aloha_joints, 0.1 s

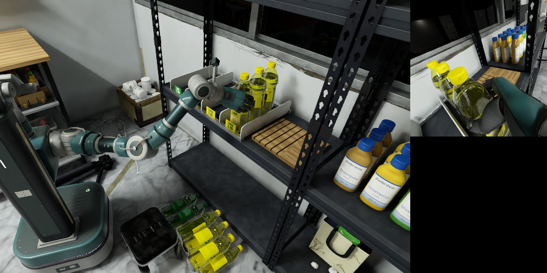R joints 77 126 -24 53 -126 75 -112, -67 -864 817, 59 -54 -60, -68 -74 -1, 66, tips 15 8 125, 21 89 125, 3 88 126, -13 83 121, -27 84 110. Torso joints 139. Base. Camera -889 -469 1360, 74 -22 -64, -27 -96 1
[1.349, 2.202, -0.426, 0.926, -2.201, 1.317, -1.962, 0.68, 0.015, 0.008, 0.125, 0.021, 0.089, 0.125, 0.003, 0.088, 0.126, -0.013, 0.083, 0.121, -0.027, 0.084, 0.110, 0.139, 0.000, 0.000, 0.000]

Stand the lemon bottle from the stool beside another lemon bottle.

[1.350, 2.201, -0.428, 0.927, -2.200, 1.319, -1.961, 0.72, 0.014, 0.004, 0.124, 0.021, 0.091, 0.125, 0.003, 0.092, 0.126, -0.013, 0.088, 0.121, -0.027, 0.087, 0.110, 0.139, 0.000, 0.000, 0.000]
